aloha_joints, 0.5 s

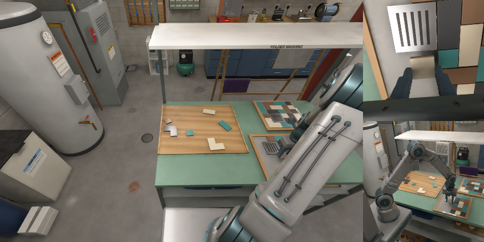R joints 44 36 1 107 -1 37 -45, 418 -340 58, 0 0 -100, 5 -100 0, 38. Torso joints 545. Base. Camera 4 151 717, 69 1 -72, 2 -100 0
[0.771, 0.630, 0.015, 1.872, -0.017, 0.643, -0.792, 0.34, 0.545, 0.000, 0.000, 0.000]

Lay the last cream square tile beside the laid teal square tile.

[0.782, 0.643, 0.014, 1.855, -0.018, 0.644, -0.802, 0.00, 0.545, 0.000, 0.000, 0.000]
